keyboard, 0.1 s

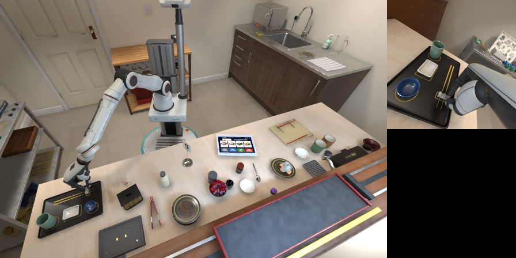R -627 946 455, 8 100 -6, -95 5 -30, 0, tips 20 52 176, 23 80 178, 9 64 89, -14 61 79, -31 59 72. Base. Camera 985, 0 72 70, 100 0 0

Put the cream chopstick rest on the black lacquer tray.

> a1 f2
